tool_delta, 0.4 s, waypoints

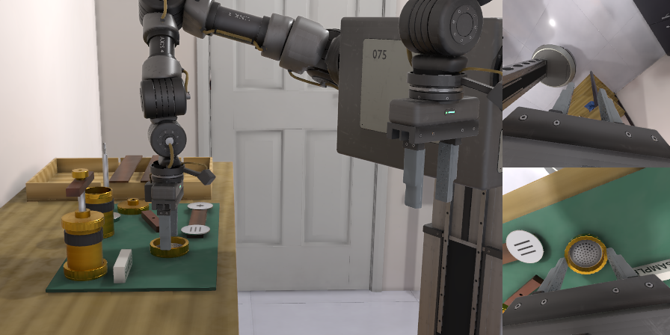R -167 444 1282, 0 100 0, -5 0 -100, 74. L 223 219 794, 0 100 0, -85 0 -53, 43. Base. Camera 483, 0 23 97, 100 0 0

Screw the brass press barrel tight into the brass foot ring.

R499499488500500499500 L500500500 B500500500
